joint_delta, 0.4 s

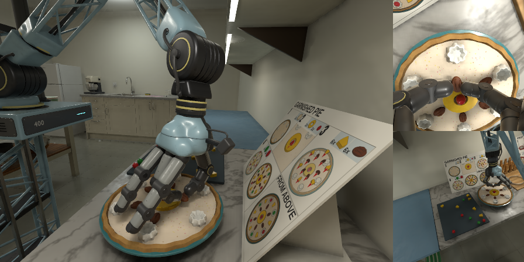R joints -3 45 -34 100 25 47 92, 674 -273 72, -8 -7 -99, -69 -72 10, 10, tips 0 -20 158, 30 120 162, 0 13 160, -30 116 164. Torso joints 522. Camera 714 -603 305, -4 97 -25, 100 5 3

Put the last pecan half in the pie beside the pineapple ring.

R508508502495507492499497t500501500i500501500m500498499r500500500
